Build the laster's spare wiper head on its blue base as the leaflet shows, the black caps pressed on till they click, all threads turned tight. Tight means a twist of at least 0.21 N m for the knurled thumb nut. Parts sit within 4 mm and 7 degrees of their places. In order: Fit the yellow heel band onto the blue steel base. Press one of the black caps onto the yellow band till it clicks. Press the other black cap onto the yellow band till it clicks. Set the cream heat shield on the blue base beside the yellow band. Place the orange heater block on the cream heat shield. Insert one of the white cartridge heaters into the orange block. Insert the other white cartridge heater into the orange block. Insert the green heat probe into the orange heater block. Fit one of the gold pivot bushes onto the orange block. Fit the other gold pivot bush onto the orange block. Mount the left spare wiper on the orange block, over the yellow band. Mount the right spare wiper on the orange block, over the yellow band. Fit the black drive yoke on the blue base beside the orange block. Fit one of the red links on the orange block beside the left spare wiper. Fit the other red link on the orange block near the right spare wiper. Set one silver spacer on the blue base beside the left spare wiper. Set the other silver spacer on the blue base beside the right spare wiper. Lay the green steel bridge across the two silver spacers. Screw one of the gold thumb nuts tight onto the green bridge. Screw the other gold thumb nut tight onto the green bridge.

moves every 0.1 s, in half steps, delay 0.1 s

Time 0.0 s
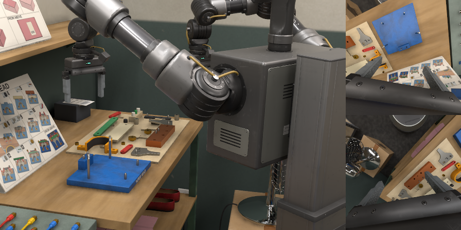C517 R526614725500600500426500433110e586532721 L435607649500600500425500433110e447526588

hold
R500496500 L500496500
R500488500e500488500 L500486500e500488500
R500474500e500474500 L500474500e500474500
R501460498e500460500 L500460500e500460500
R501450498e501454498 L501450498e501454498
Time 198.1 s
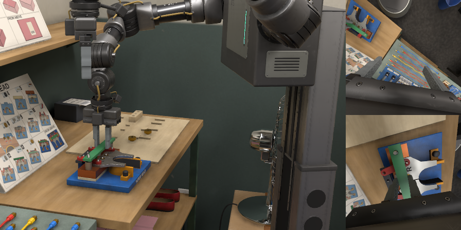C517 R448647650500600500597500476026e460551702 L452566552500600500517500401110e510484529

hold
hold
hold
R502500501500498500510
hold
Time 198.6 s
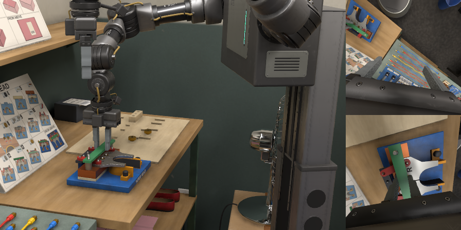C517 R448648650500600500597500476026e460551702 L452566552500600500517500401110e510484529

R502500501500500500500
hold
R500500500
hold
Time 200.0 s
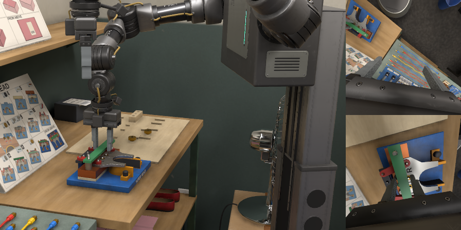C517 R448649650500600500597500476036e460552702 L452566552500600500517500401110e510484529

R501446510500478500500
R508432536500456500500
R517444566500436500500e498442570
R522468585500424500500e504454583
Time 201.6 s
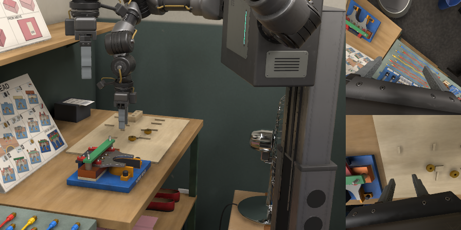C517 R461644700500600500502500600046e471539749 L452566551500600500517500401110e509485529

R522524588500420500500e555520578
R522538585500422500500
R519556574500426500500e544534550
R513560546500446500500e531544529
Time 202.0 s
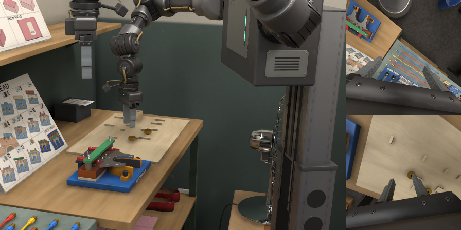C517 R465649717500600500449500586046e480543763 L452566552500600500517500401110e509485529

R507554523500468500500
R500532504500486500500
hold
hold
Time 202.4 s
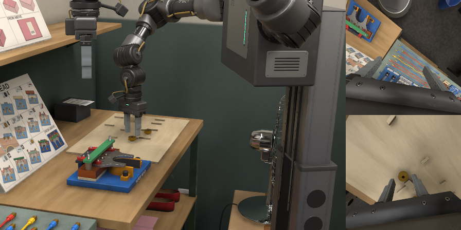C517 R467660724501600500428500569046e484550766 L452566552500600500517500401110e510485529

hold
hold
R500512500
R500526500
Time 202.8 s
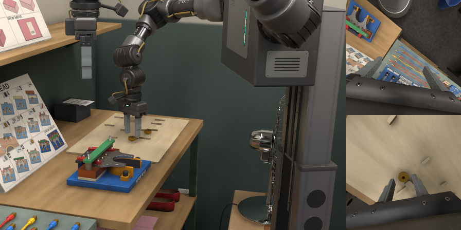C517 R467660723500600500428500569046e484550766 L452566552500600500517500401110e509485529

R501530498
R500522500
R500512500
hold
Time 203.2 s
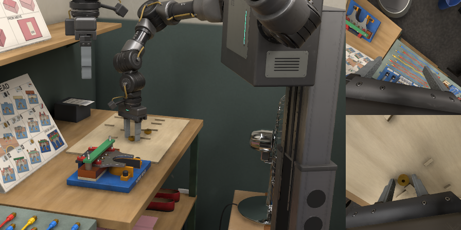C517 R467665723500600500428500569046e484553765 L452566552500600500517500401110e509485529

hold
R500498500499500502460
R500498500499500502460
R500500500500500500460
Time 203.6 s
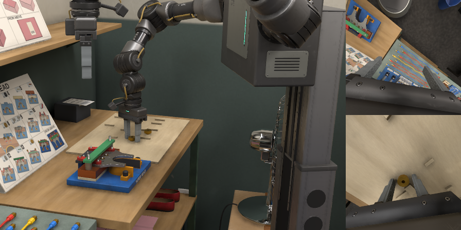C517 R467665723500600500428500569040e484553765 L452566552500600500517500401110e509485529

hold
hold
hold
R499478497
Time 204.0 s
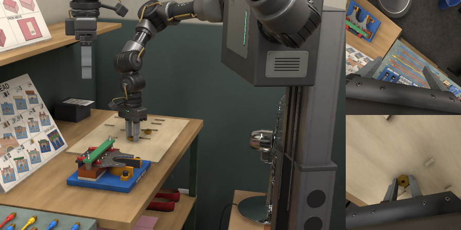C517 R467665723500600500428500569028e484553765 L452566552500600500517500401110e509485529

R498454492500496500500
R493428474500490500500
R489416450500484500500
R481420419500480500500
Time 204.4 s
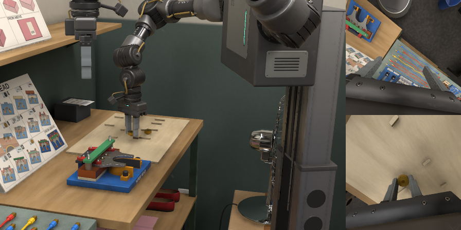C517 R466658722500600500426500567028e484549766 L452566552500600500517500401110e509485529

R472436395501476498500e436464421
R469454378503472499500e427470399
R468464372502470501500
R469470374500468500500
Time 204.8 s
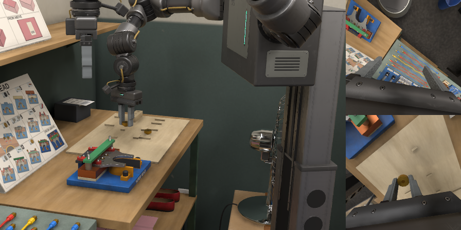C517 R461644703500600500416500555028e473542753 L452566552500600500517500401110e509485529

R468470375500468500500
R468472375500468500500
R468472372500468500500
R468470372500468500500e474480377
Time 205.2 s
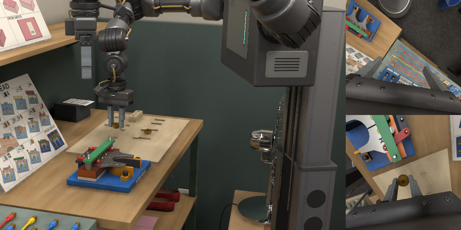C517 R455639678500600500406500535028e463539730 L452566552500600500517500401110e509485529

R469470374499468502500e482474379
R469470374497468501500
R469472374499470502500
R468474375500472500500
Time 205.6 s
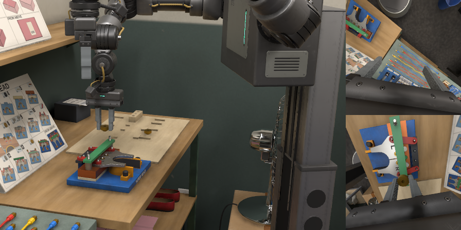C517 R449633653500600500401500514028e459535705 L452566551500600500517500401110e509485529

R469482378500474500500
R472510395499478502500
R481542419499482502500
R489554457499488502500
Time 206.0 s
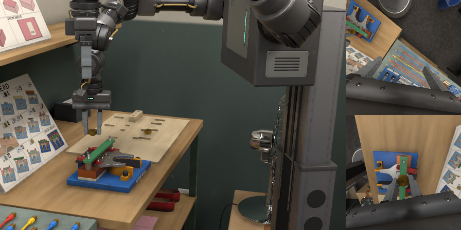C517 R443630629500600500400500496028e462534681 L452566551500600500517500401110e509485529

R495548485499492502500
R497528501
hold
hold
